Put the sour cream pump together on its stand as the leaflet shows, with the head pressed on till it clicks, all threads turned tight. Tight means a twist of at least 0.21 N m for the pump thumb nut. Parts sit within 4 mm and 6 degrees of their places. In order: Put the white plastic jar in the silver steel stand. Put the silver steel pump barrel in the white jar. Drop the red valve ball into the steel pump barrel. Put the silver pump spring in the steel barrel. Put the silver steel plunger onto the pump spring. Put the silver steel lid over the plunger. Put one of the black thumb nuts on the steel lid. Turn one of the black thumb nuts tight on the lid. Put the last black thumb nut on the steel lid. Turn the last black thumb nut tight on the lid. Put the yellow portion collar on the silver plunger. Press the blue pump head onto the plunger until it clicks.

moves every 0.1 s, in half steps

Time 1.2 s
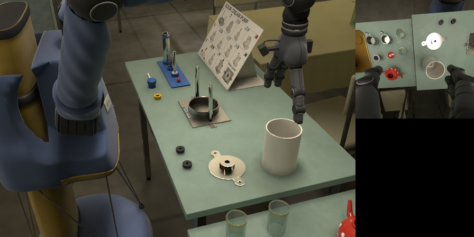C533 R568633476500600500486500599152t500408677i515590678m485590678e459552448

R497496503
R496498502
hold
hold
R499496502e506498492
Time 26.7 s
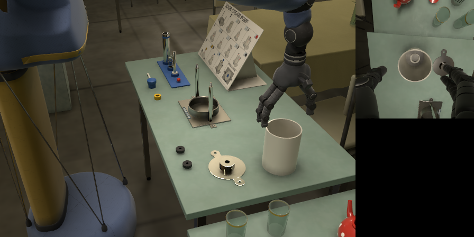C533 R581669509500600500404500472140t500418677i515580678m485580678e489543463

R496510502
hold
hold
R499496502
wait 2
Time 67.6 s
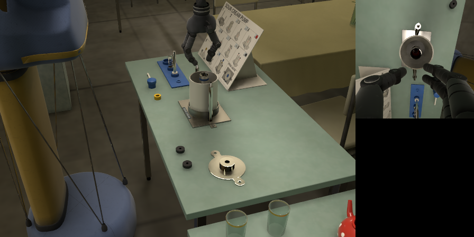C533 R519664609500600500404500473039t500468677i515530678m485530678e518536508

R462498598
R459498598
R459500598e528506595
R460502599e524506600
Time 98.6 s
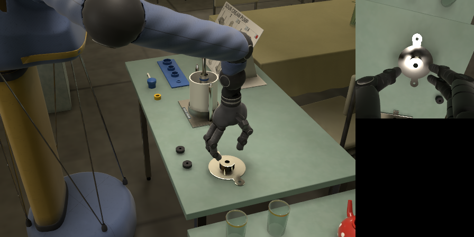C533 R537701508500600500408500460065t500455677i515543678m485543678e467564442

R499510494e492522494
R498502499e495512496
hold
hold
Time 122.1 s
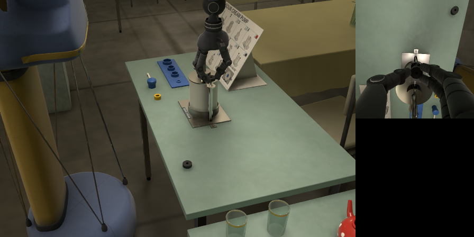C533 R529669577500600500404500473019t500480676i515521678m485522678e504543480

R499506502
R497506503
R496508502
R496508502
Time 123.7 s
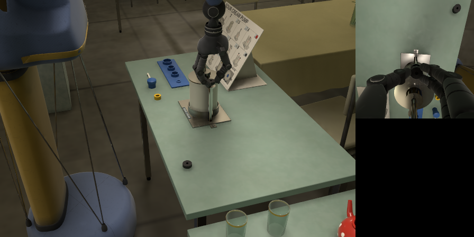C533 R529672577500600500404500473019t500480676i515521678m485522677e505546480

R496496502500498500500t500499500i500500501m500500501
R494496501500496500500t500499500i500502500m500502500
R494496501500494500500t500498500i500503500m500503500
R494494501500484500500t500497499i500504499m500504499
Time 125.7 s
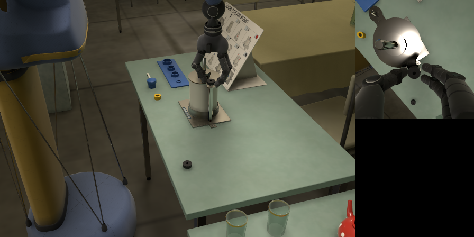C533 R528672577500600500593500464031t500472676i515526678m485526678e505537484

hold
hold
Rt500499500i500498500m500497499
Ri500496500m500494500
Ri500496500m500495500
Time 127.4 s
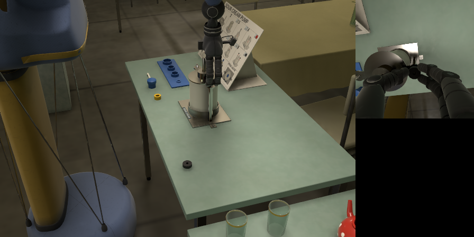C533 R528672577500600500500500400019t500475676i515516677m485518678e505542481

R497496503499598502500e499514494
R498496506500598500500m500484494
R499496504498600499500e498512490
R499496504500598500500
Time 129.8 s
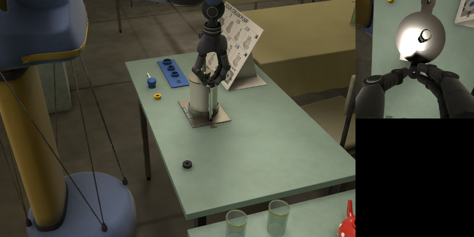C533 R528672577500600500595500531019t500474676i515515677m485517678e504556477

R498496499500550500500
hold
R498496499498502499500
hold
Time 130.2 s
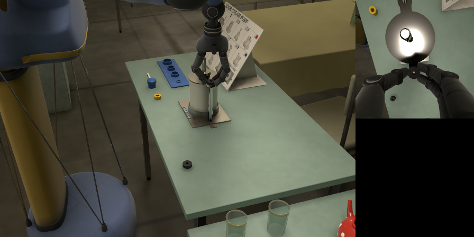C533 R528672577500600500600500508019t500474676i515515677m485517678e504557477

hold
R497498500500500500500
hold
hold
hold
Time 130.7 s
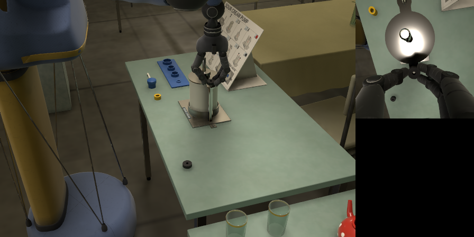C533 R528672577500600500600500508019t500474676i515515677m485517678e504557477

R497496500t500512496i500491497m500488496e498494499
R497496500500496500500t500504499i500497499m500496499e499484502
Rt500499500i500501500m500501500e499480502
R496496499500492500500t500498500i500502500m500502500
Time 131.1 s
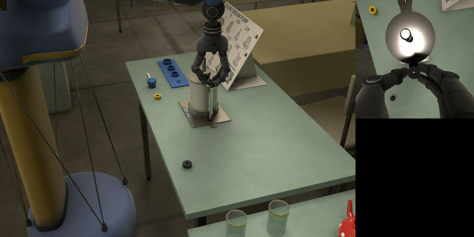C533 R528672577500600500600500509020t500473676i515515678m485517678e504554478

R496494499498482499500t500497500i500503500m500503500e499486502
R497492500498468499500t500497500i500503500m500503500
R497490503500442500500t500499500
R497492503500418500500t500502500i500501499e497492495
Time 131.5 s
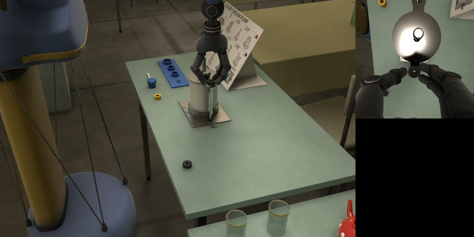C533 R528671577500600500594500534028t500470676i515520678m485521678e504552478

R497496500500406500500t500504500i500503500m500503500e499488502
R499498502500404500500t500502500i500506500m500505500
R499496502500406500500
R499496502500406500500i500504500e498494499
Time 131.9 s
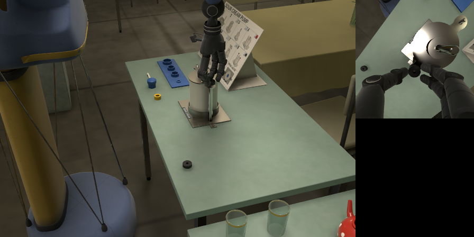C533 R528671577500600500550500587029t500473676i515524678m485525678e504550478

R497498503500406500500
R497498503501406498500t500499500e499488504
R496496502501406498500
R496496502501404498500
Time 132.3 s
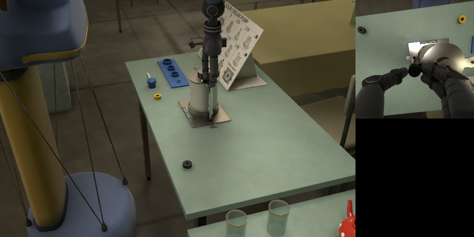C533 R528671577500600500491500600031t500472676i515526678m485526678e504547479

R499498502498404499500e500490500
R499498502498406499500
R497496503500406500500
R496498502500406500500e498492499
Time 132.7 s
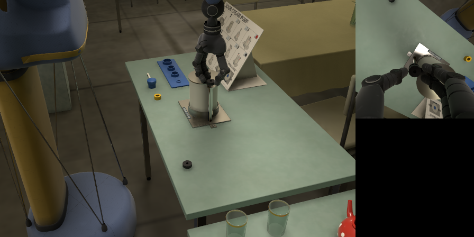C533 R528671577500600500422500563032t500472676i515526678m485526678e505545480

R499496502501406498500
R499496502501406498500e497490500
R497498500500408500500
R497496503500408500500
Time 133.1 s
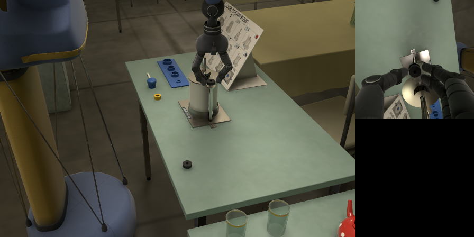C533 R528671577500600500400500498032t500472676i515526678m485526678e505542481

R497496503500408500500e498508493
R499498502501406498500
R497498500501406498500
R497496500500406500500e499490502
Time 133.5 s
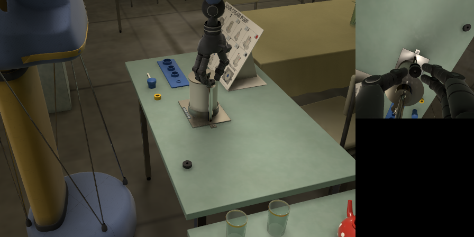C533 R528671577500600500419500441032t500472676i515526678m485526678e504542481

R497496503498406499500
R497498503501406498500e499488504
R497498503501406498500
R499498502501406498500
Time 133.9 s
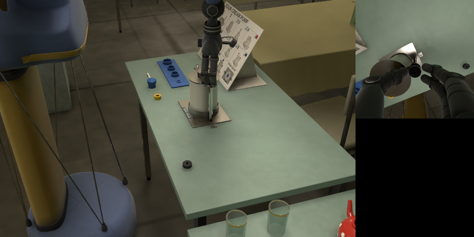C533 R528671577500600500477500403032t500472676i515526678m485526678e505539482

R497500500500406500500e498494499
R497500500500406500500
R497500503500406500500e500490503
R497500503500406500500
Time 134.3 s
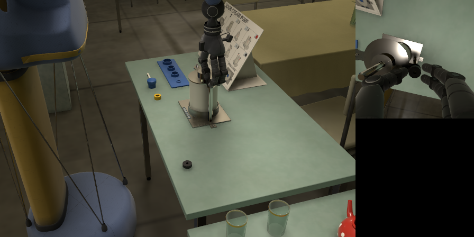C533 R528672577500600500553500415032t500472676i515526678m485526678e505537484

R499498502501404498500e499492504
R497500500501406498500
R497498500500434500500
R496498502500472500500
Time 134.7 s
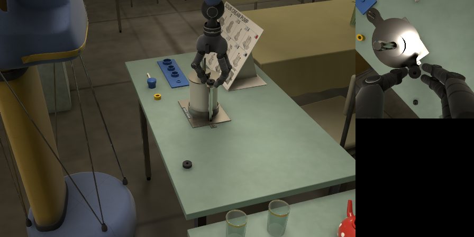C533 R528672577500600500593500463032t500472676i515526678m485526678e505535485

R497498503
hold
Rt500501500i500499500m500498500
Rt500504500i500495500m500494500
hold
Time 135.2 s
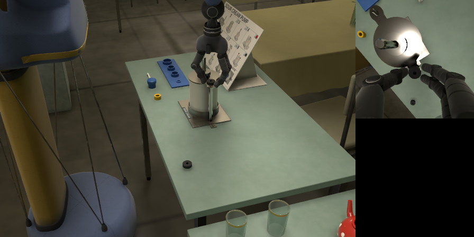C533 R528672577500600500594500465029t500473676i515525678m485524678e505535485

Rt500504500i500495500m500494499
R499496502500502500500t500499500i500495500m500494500
R499498502500504500500i500495500m500499500
R499498502498506499500i500495500
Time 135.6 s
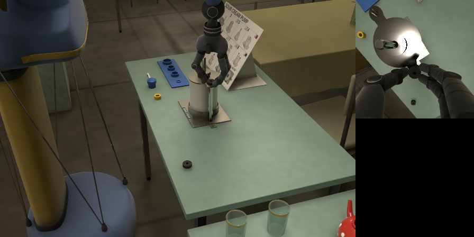C533 R528672577500600500593500464023t500473677i515519678m485520679e505535484

R496498502498516499500t500501500i500499500m500498499
R496496502500534500500t500508498i500496498m500492498e498504496
R497498500500558500500t500514496i500491496m500488496
R497498500500582500500t500516494i500488495m500486495
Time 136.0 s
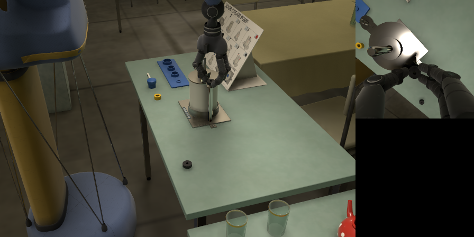C533 R528672577500600500585500447021t500475676i515518678m485519678e505536484

R496496502500596500500t500513496i500491497m500488496e496514489
R497496503500598500500t500514495i500489496m500487495
R497496503499598502500t500517493i500487495m500485494
R497496503499598502500e499516492
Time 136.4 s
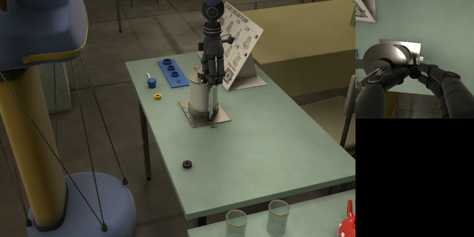C533 R528672577500600500522500403019t500476676i515517677m485518678e505539483

R497496503500598500500
R496496502500598500500t500516494e496512492
R496496502500598500500
R497496503500598500500
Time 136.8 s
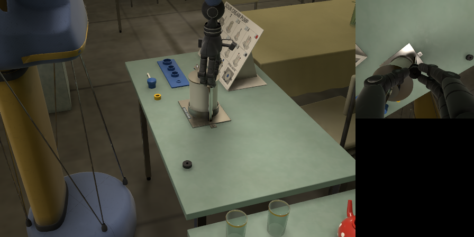C533 R528672577500600500452500413019t500476676i515517677m485518678e505541482

R497496503500598500500
R497496503500598500500e498514496
R497496503499598502500
R497496503499598502500
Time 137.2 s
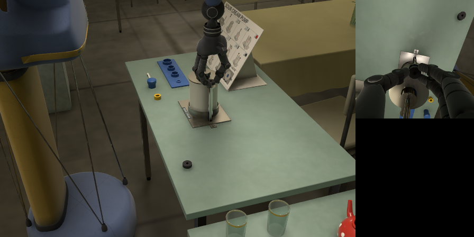C533 R528672577500600500405500467019t500476676i515517677m485518678e505544481

R499496504500598500500e498514496
R499496504498598499500
R499496504498598499500
R499496504500598500500e496514492
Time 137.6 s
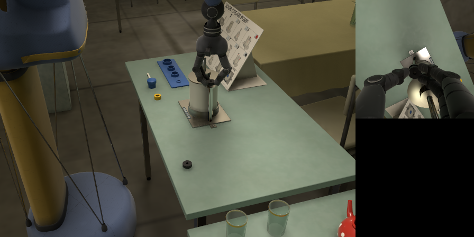C533 R528672577500600500405500530019t500476676i515517677m485518678e505547480

R499496504500598500500
R499496504500598500500e496512492
R499496504500598500500
R500496503500598500500e497512495
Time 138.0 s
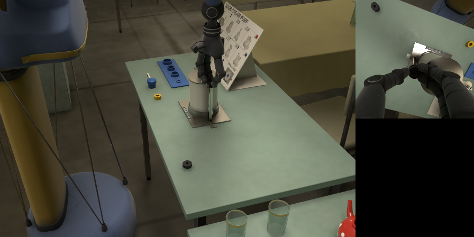C533 R528672577500600500458500591019t500476676i515517677m485518678e504549479

R500496503500598500500
R500496503500598500500
R500496503500598500500e497512495
R500496503498598499500
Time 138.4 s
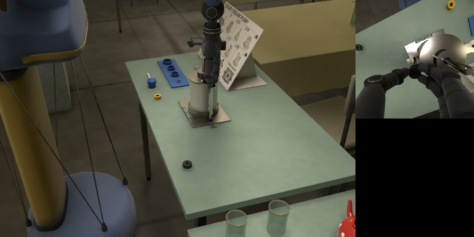C533 R528672577500600500529500596019t500476676i515517677m485518678e504552478

R500496503498598499500
R500496503500598500500e496510492
R500496500500598500500
R500496500500598500500
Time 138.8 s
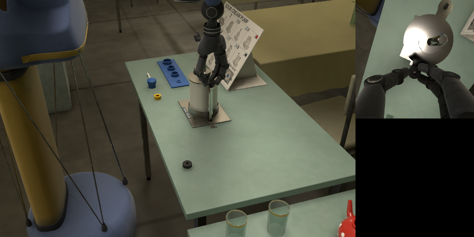C533 R528672577500600500585500552019t500476676i515517677m485518678e504554478

R499496502500594500500e495510491
R499496502500562500500i500489496
hold
R499496502500504500500t500515494i500490496m500486495
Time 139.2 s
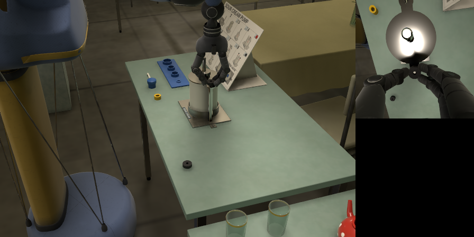C533 R528672577500600500600500509019t500476676i515517677m485518678e504555478

Rt500512496i500492497m500489496
Rt500510497i500493498m500490497
Rt500504499i500497499m500496499e498494499
R499496502500498500500t500500499i500501500m500501500e499484502
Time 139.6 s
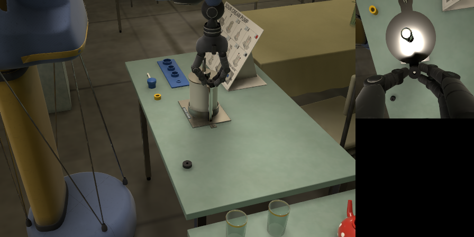C533 R528672577500600500600500509020t500475676i515517678m485518678e504554478

Rt500499500i500502500m500502500e499480502
R496496502500494500500t500498500i500503500m500503500
R496494502500484500500t500497500i500504500m500504500e499486502
R497492500500470500500
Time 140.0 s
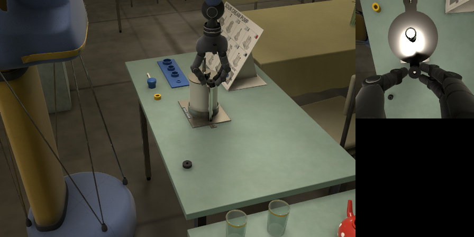C533 R528672577500600500599500515026t500472676i515520678m485521678e504550479

R499490502500444500500t500500499i500504500m500504500
R497492503500420500500t500502500i500504500m500504500e498492499
R497496503500408497500t500501500i500504500e499490502
R497496503500406497500
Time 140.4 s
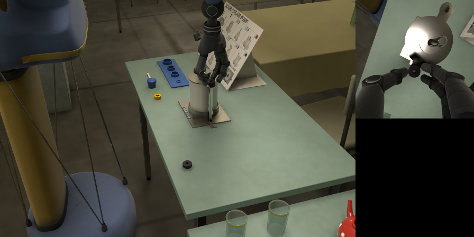C533 R528671577500600500578500563030t500472676i515525678m485526678e504548479

R499498502500406500500e498494499
R499496502500406500500
R499496502500406500500e498490499
R496498502500406500500
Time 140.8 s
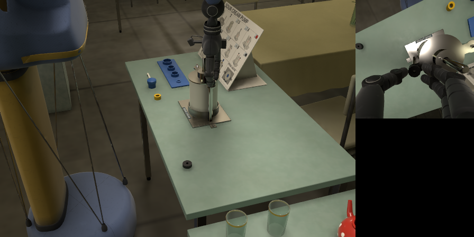C533 R528671577500600500510500600031t500472676i515526678m485526678e504545480

R497498503500404500500e500490503
R496498502500404500500
R499496502501406498500
R497496500501408498500e497490503
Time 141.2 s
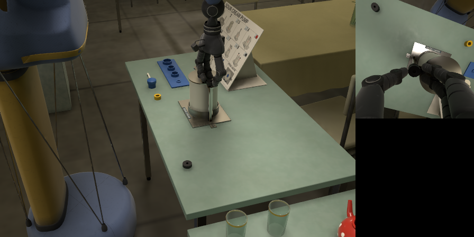C533 R528671577500600500443500582031t500472676i515526678m485526678e505544481

R497496500500408500500e498496499
R497496503500408500500
R499498502501408498500
R499498502500408497500
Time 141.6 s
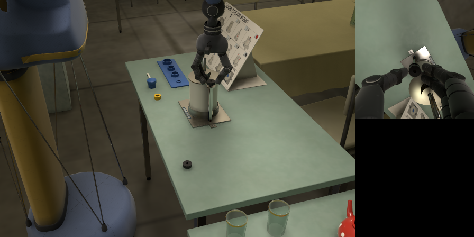C533 R528671577500600500404500527031t500472676i515526678m485526678e505542481

R496498502500406497500
R497498503500406500500e500490503
R499498502500406500500
R499496502500406500500
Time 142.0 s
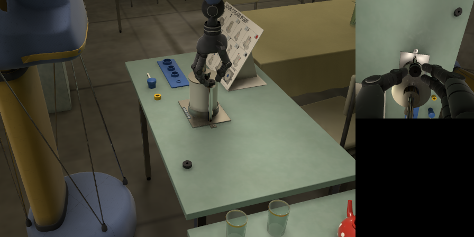C533 R528671577500600500409500458031t500472676i515526678m485526678e505540482

R496496502500404500500e499490502
R497496503501404498500
R497496503501406498500e497486500
R497498500500406500500
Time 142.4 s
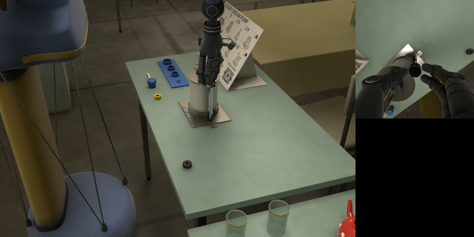C533 R528671577500600500459500409031t500472676i515526678m485526678e505538483

R499496502500404500500
R499498502501402498500e497490500
R497500500501404498500
R496500502500406500500
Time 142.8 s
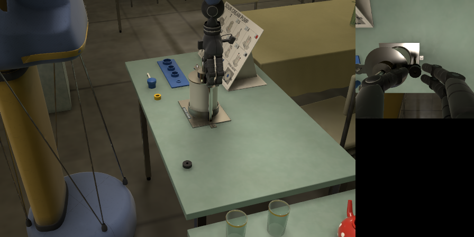C533 R528671577500600500529500404031t500472676i515526678m485526678e505535484

R496500502500406500500e501492506
R499500502501406498500
R499500502501404498500e499488504
R497500503500404500500
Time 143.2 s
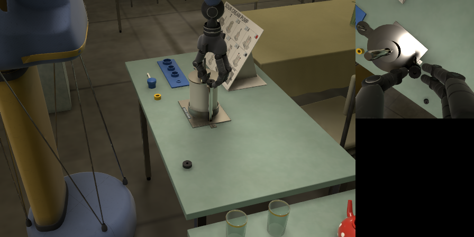C533 R528672577500600500579500439031t500472676i515526678m485526678e505532486

R497498503500434500500
R499498502500474500500
R497498500
hold
Rt500501501i500498501m500497500
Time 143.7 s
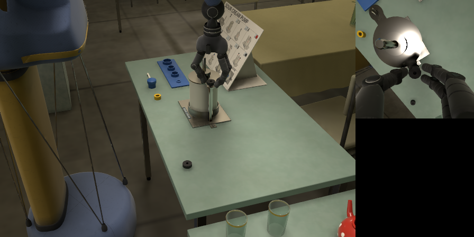C533 R528672577500600500594500465031t500472676i515526678m485526678e506531487

Rt500504501i500496501m500495500
Rt500504500i500495500m500495500
Rt500506500i500494500m500495500
R499496502500502500500t500501500i500494500m500495500
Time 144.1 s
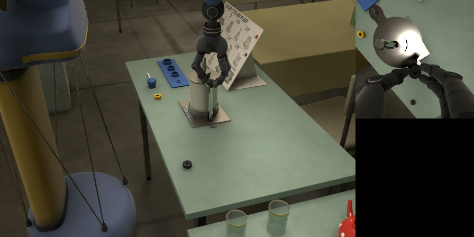C533 R528672577500600500594500465023t500475677i515521678m485521678e506531487

R499496502500504500500i500494500m500494500
R499498502500506500500t500504499i500498499m500498499
R497498503500518500500t500512496i500494497m500494497
R496498502498536499500t500519493i500489495m500489495
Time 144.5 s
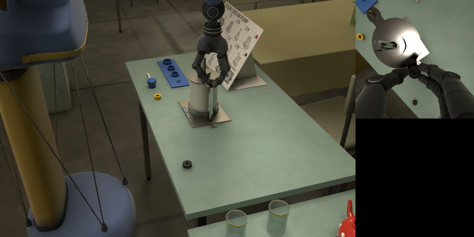C533 R528672577499600500592501461022t500475677i515519679m485520679e506531487

R499498502498562499500t500521492i500486495m500486495e499510494
R499496502500584500500m500486495
R499496502500594500500
R497496500500598500500e498516493
